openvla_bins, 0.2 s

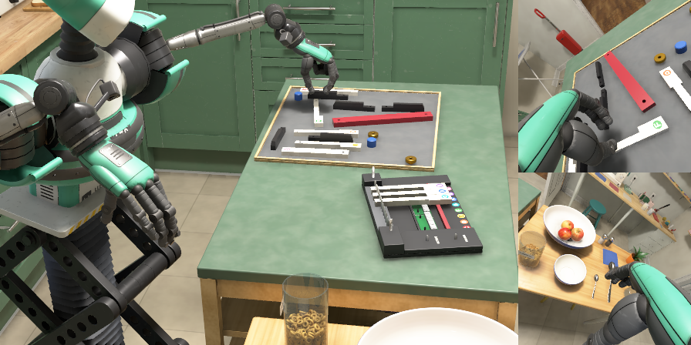R -179 76 1276, 5 89 46, 89 17 -42, 96, tips 15 -12 123, 21 106 124, 4 106 125, -13 107 122, -28 104 102. L 155 -218 2226, 5 88 46, -100 7 -2, 22, tips 15 -29 125, 23 -65 125, 6 -65 126, -10 -40 66, -22 -40 59. Base. Camera 915, -4 -89 -46

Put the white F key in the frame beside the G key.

128 128 128 128 128 128 255 128 128 128 128 128 128 128 128 128 128 128 128 128 128 128 125 130 148 128 140 135 56 128 128 128 128 128 128 128 128 128 128 128 128 128 128 128 128 128 128
